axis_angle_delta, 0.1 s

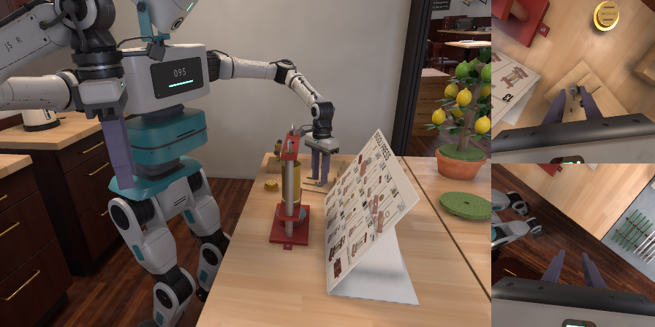R 400 -395 349, 0 0 -100, 77 -64 0, 42. L 474 318 40, 0 0 -100, -89 45 0, 37. Base. Camera 850 -665 571, -54 74 -41, 82 56 -6

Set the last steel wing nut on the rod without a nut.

right position: 0.0 0.0 0.0
left position: 0.0 -0.1 -1.1; rotation: -0.21 -0.91 0.37 0.2
base: 0.0 0.0 0.0
